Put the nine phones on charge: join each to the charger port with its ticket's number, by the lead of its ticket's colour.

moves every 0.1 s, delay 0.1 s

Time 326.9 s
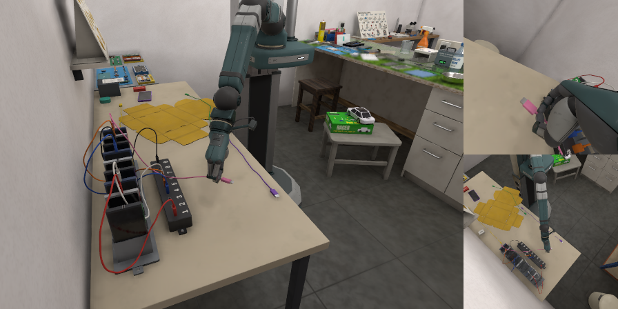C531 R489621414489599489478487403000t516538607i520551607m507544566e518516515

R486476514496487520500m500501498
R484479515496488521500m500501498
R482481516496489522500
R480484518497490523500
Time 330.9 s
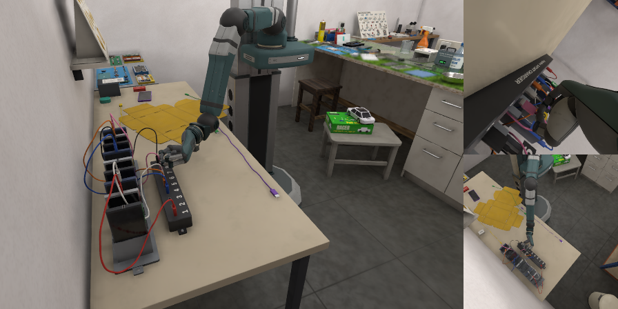C531 R444620431409511461540504408000t516539607i519551608m507545563e502533518

R500504500
R500504500
R501504501
R501504501500500500500t504518488i504484488
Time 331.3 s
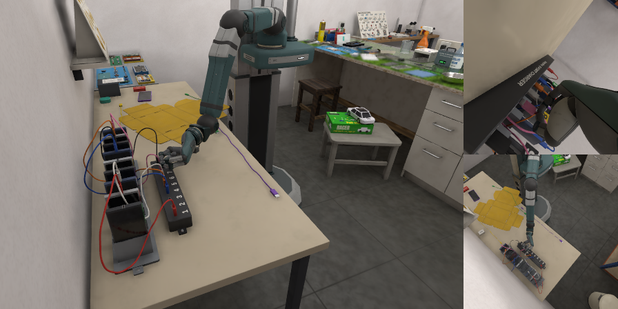C531 R444621431409511461540504408000t516539607i519551608m507545563e502534518

Rt505521485i505481485
Rt505524482i505479482
Rt506526480i506477480
R500502501t507529476i507475476
R500499500500500500500t507529475
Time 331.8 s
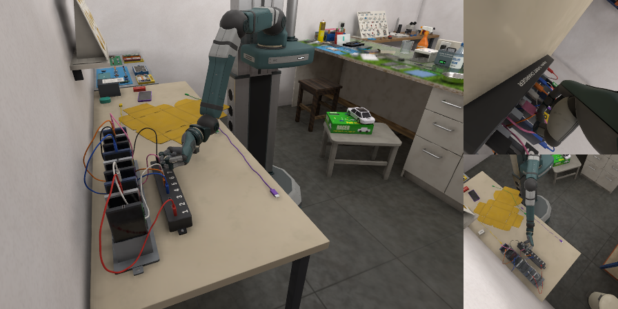C531 R444621431409511461540503408000t516539607i519551608m507545563e502535518

R501497500
Rt506528477i506475477
R501499501500500500500t506525481i506478481m500501499
Rt505522484i505480484m500501498
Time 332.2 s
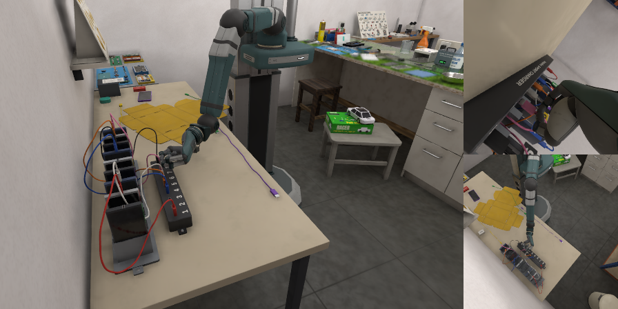C531 R444620431409511461540503408000t516540607i519551608m507545563e502534518

R500500500t504518487i504483487
R500502500t504516489i504485489
R500503500
R500504500m500500501
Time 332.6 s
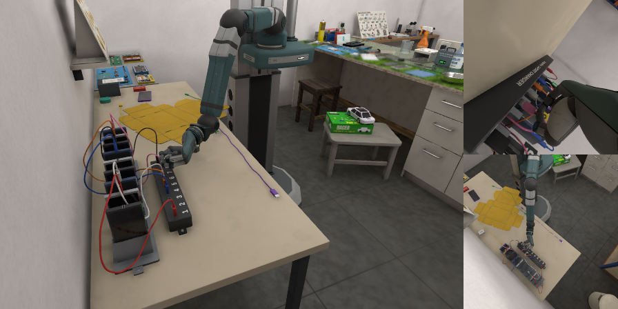C531 R444621432409511461540503408000t516539608i519551608m507546561e502534518

R500505500t504519487i504483487
Rt505522484i505481484
R501504501t505525481i505479481
Rt506527478i506477478m500499501
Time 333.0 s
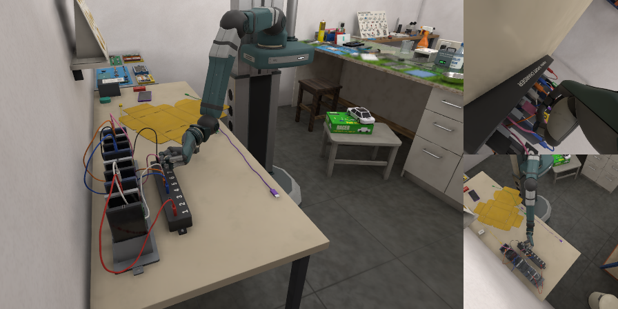C531 R444621431409511461540503408000t516539608i519551608m507546562e502535518

Rt507529476i507475476
Rt507530474i507474474
R500503500
R500501500
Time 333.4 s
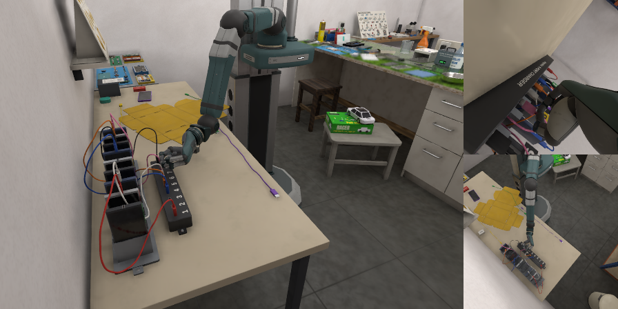C531 R444621432409511461540503408000t516540608i519551608m507545562e502534518

R500498500t507529474
R500496500
R500494500t507528476i507475476
R500494500t506525480i506477480m500501499
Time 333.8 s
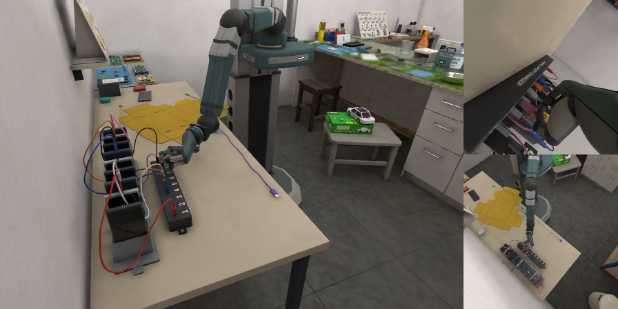C531 R444620432409512461540503408000t516540608i519551608m507545563e502533518

R500495500t505522483i505480483m500501498
Rt504518487i504483487
Rt504516489i504485489
Rm500500501
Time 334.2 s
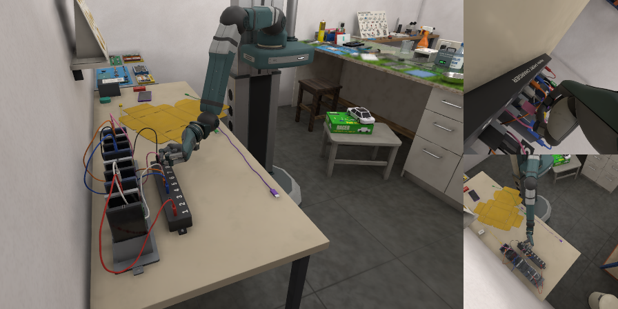C531 R444618432409511461540503408000t516540608i519551609m507546561e502532518

hold
R500501500
R500503500
R500504500
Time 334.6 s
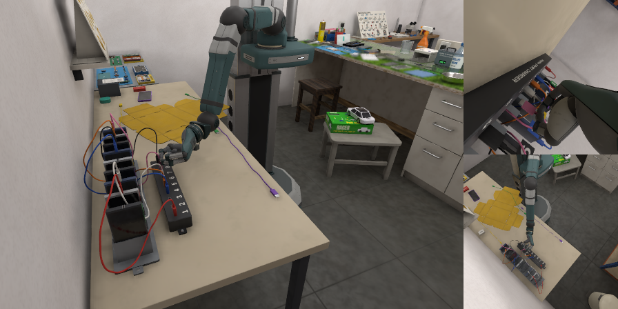C531 R444619432409511461540503408000t516539608i519551609m507546562e502532518

R500505500
R500504500
R500503500
R500503500
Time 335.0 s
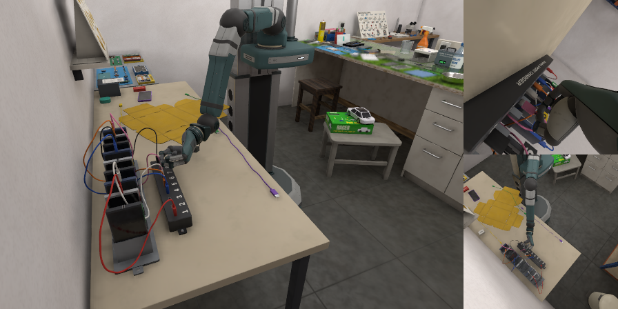C531 R444620432409511461540503408000t516539608i519551609m507546562e502534518

R500504500
R500504500
Rt504519486i504482486m500499501
Rt505522484i505480484
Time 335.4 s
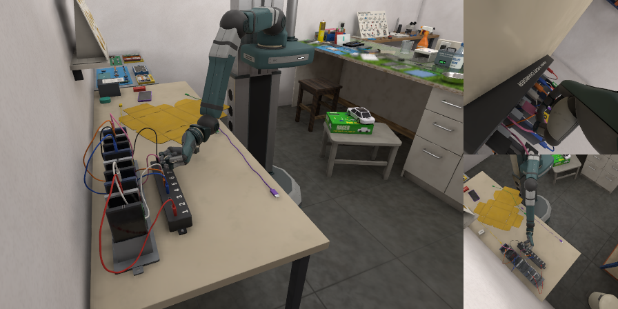C531 R444621431409511461540503408000t516539608i519551609m507546562e502535518

Rt506524481i506478481
Rt506527478i506476478
Rt507529475i507474475
R500503500t507530474i507474474
R500501500
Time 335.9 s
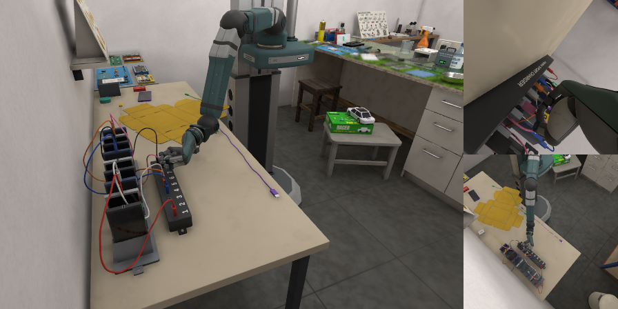C531 R444621431409511461540503408000t516540608i519551609m507545563e502535518

R500499500
R500497500
R500495500t507528475i507474475
R500493500t506525479i506477479m500501499
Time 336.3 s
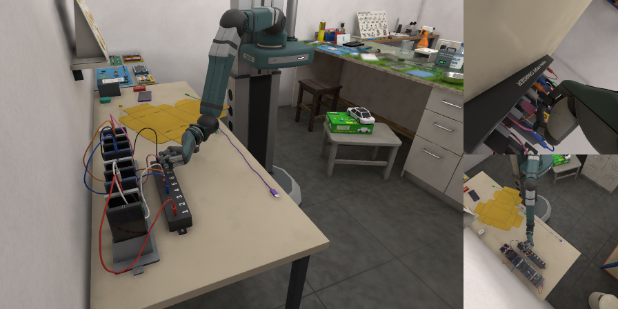C531 R444620431409511461540503408000t516540608i519551609m507545563e502534518

R500494500t505522483i505479483m500501498
Rt504518486i504483486
Rt504516489i504485489
Ri504485488m500500501
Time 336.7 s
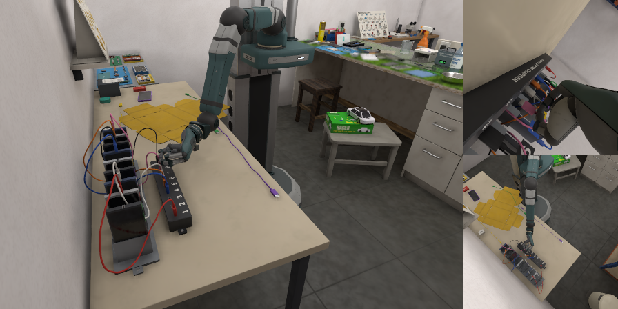C531 R444618431409511461540503408000t516540608i519551609m507546561e502532518

hold
R500501500
R501503501
R502504501
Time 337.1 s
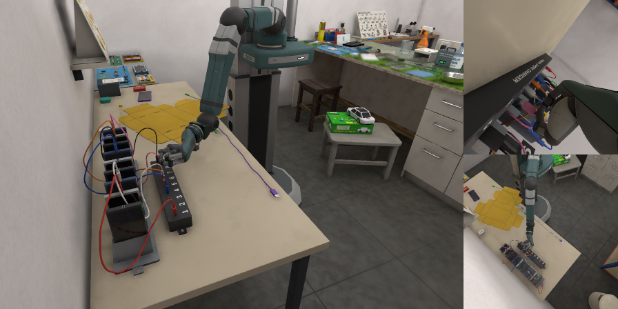C531 R444619431409511461540503408000t516540608i519551609m507546562e502532518

R502504500
R501504500
R500503500
R500503500
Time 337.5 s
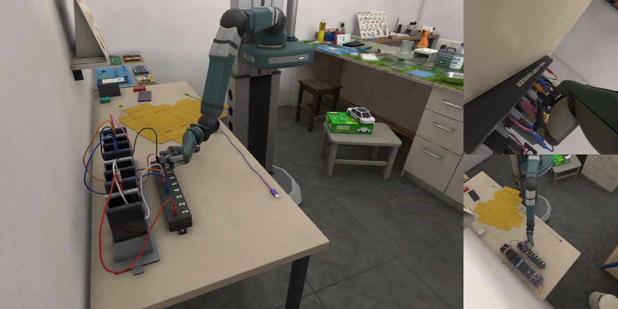C531 R444621432409511460540503409000t516540608i519551609m507546562e502534518

R500504500
R500505500t504518487i504483487
Rt505521485i505481484
Rt505523482i505479482
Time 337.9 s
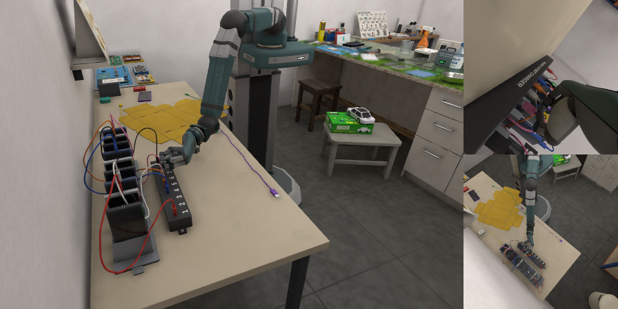C531 R444621431409511460540503408000t516540608i519551609m507546562e502535518

Rt506526479i506477479
Rt507528476i507475476
R501503501t507530473i507474473
R500501501
R499499500
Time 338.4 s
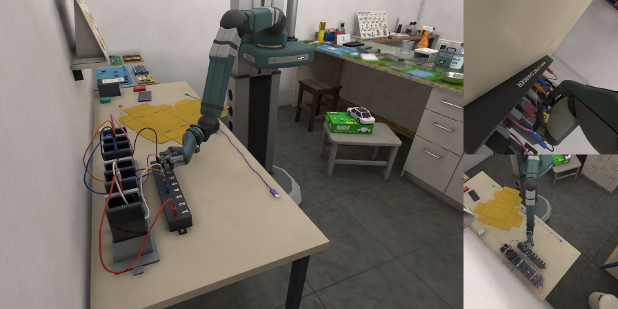C531 R444621432409511460540503408000t516540608i519551609m507546562e502534518

R499497500
R500495500t507528475i507474475
R500494500t506525479i506477479m500500499
R500495500t505522483i505479483m500501498
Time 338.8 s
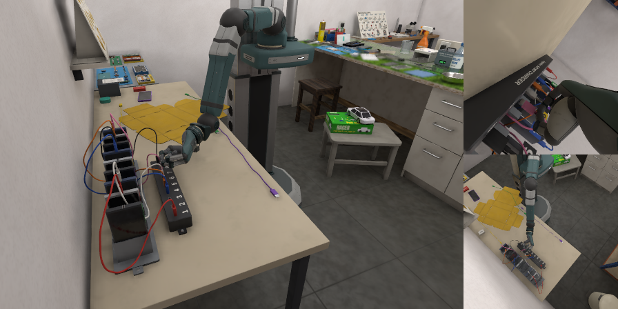C531 R444619432409511460540503408000t516540608i519551609m507546562e502532518

Rt504518487i504483486
Rt504516489i504485488m499500500
R500500500m500499501
Rm500499502
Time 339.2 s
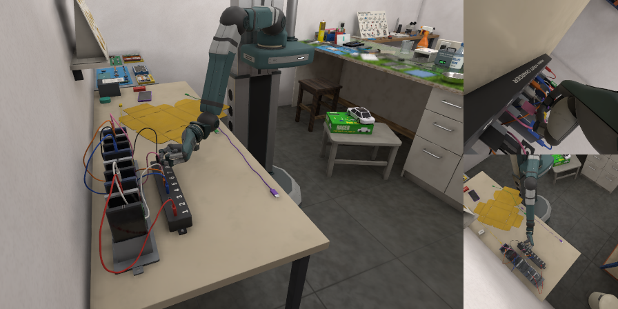C531 R444618432409511461540503408000t516540608i519551609m506546561e502532518

R500501500
R500503499
R500504499t504515490i504485489
R501504500t503513492i503488491m500500501
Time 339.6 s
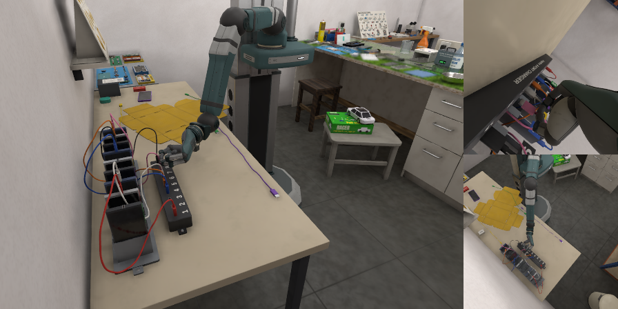C531 R444620431409511460540503408000t516540608i519551609m507545562e502533518

R501503500t503510494i502490494m500499502
Rt503508495i502492495m500499503
Rt502506496i501494496m500499504
Rm500499505
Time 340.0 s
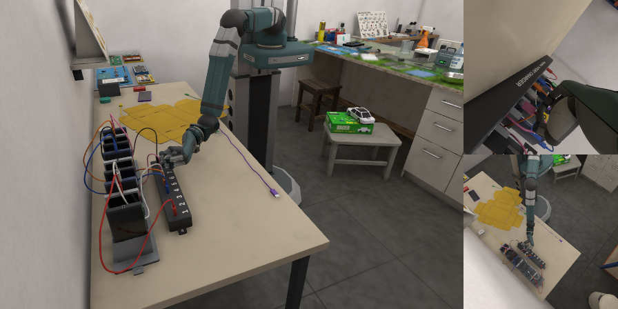C531 R444620431409511460540503409000t516539608i519551609m507544565e502534518

hold
hold
R500500499t503508496i502493495
hold
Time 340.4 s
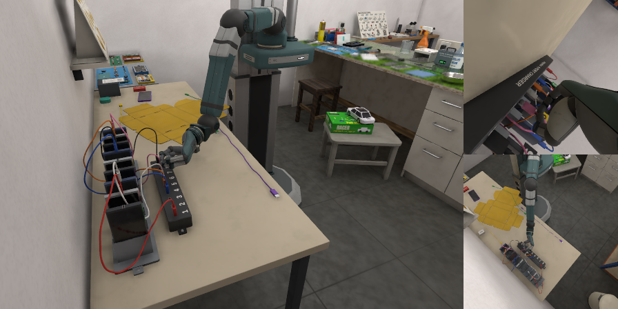C531 R444620431409511460540503409000t516539608i520551609m507543568e502534518

R500501499t502509495i501492494
R500502500
R500502500t502510494i498492494m500500499
R500502500
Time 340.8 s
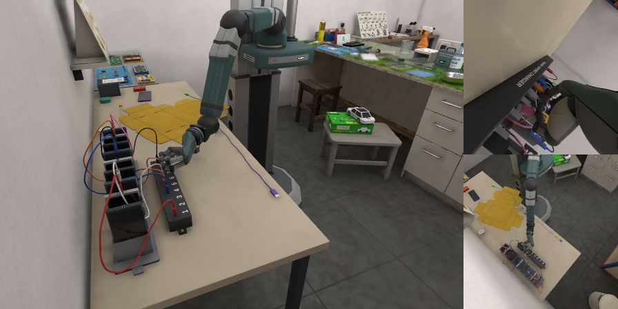C531 R444621431409511460540503409000t516539608i522551609m507543569e502534518

R500502500t503511494i500490493
R500502500t504508495i502492494
Rt503506497i501494496
Ri501493495m500500501
R500502500t504506497i502494496m500500502
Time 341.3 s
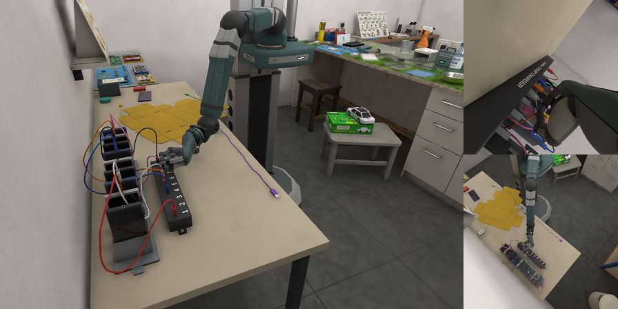C531 R444621431409511460540503409000t514539607i519551609m507543568e502535518

hold
Rm500500502
R500501501t503507497i499493496
R500499501t503507496i498493495
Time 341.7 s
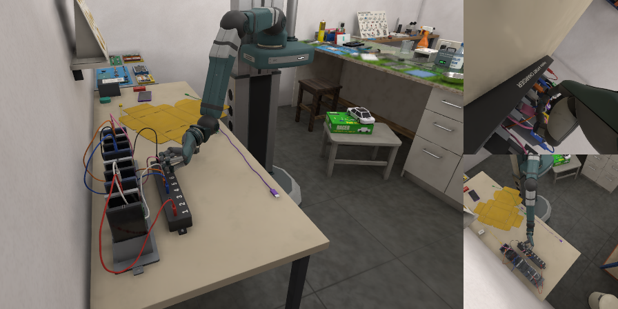C531 R444621431409511460540503409000t515539608i522551609m507543570e502535518

R500495500t503508496
R501491500t504509495i501492494
R503488502500500500500i502491494m500500499
R506485504t505510495m500500498
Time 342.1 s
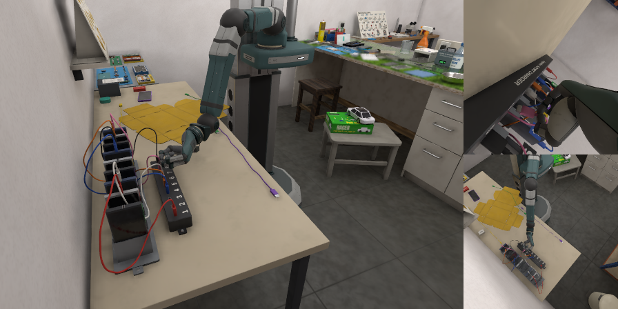C531 R444619431409512460540503409000t514539607i519551609m507543570e502531518

R507486506t505510494i502490493
R506487506500500500500t505511494m500501498
R504492504i502489493m500501498
R501498501500500500500t505512493i502489492
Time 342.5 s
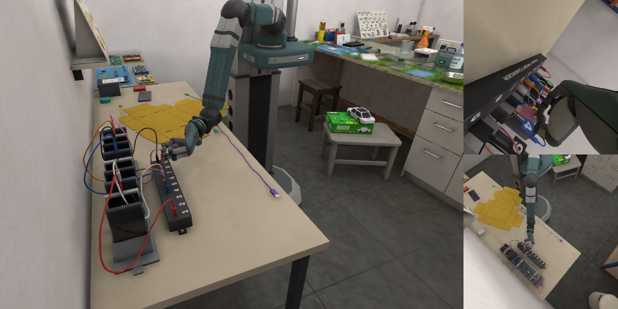C531 R447613433409512460541503409000t514539607i520551609m507544568e503525519

Rt505513493m500500498
Rt505513492i502488491
Rt505514492
Rm500500499
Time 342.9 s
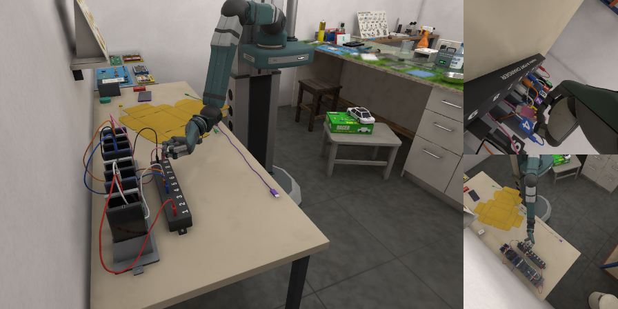C531 R447613433409512460541503409000t514539607i519550609m507544566e503525519

R501499500t506515491i503487490
Ri503486490m500500498
Rt505516490i503486489
Rt506516490
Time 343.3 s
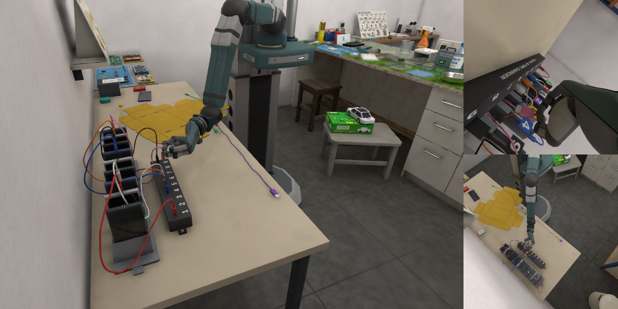C531 R447613433409512460541503409000t514539607i519550609m507544564e503525519

Rt506517489i504485488m500501499
hold
hold
hold
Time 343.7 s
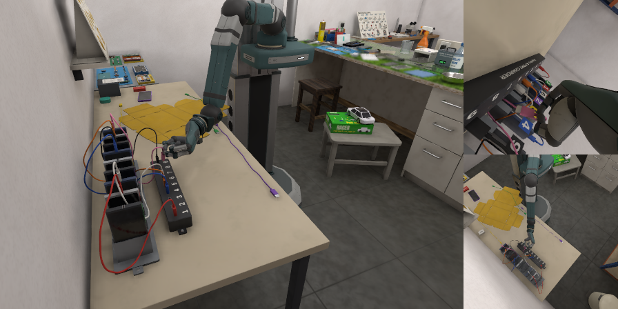C531 R447613433409512460541503409000t514539607i519550609m507545563e503525519

hold
hold
R498501499496501495500
R495502497492502490500
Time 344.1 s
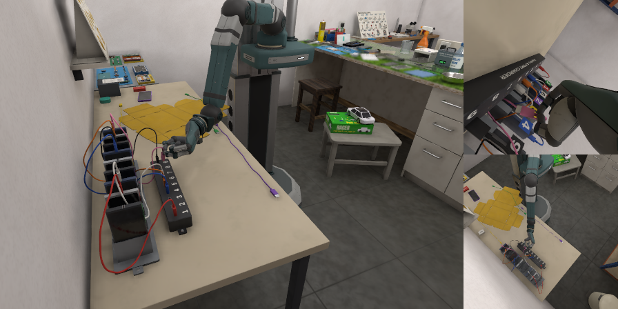C531 R447613433409512460541502409000t514539607i519550609m507545563e503525519

R493502496490502488500
R493502495490502488500
R494502496491502489500
R496502497493501492500
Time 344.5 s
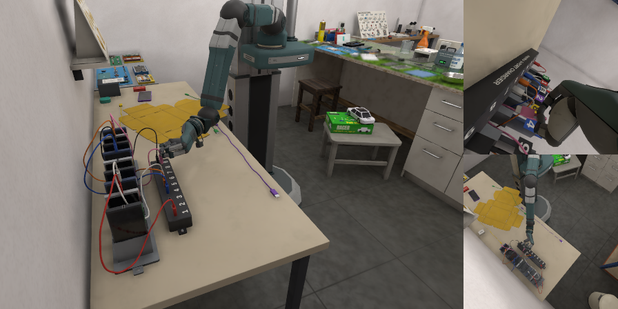C531 R444614432411523460536483408000t514539607i519550609m507545563e502528519

R498501498496501496500
hold
hold
R506489504500499500500
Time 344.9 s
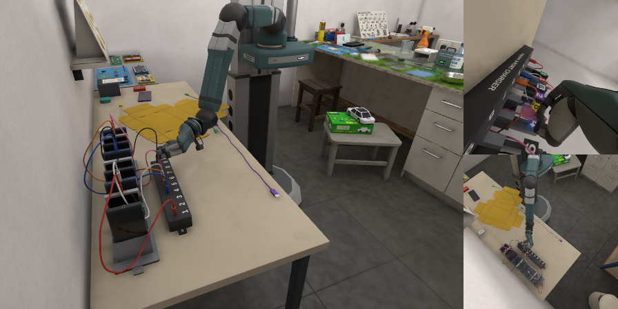C531 R444615431412526460534476409000t514539607i519550609m507545563e502529519

R511478510
R509474522500501500500t506518488i504484487
R502478535500502500500t507521486i505482485
R495484543500504501500t507523483i505479482
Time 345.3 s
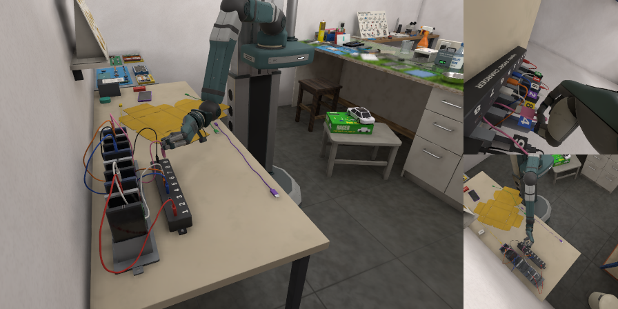C531 R447608436412526460534476409000t514539607i519550609m507545563e503520520

R491488546501505501500t508526480i506478479
R489491545501506501500t508527479i506477478
R489492542500506501500
R491494533500505501500t508527478i506476477
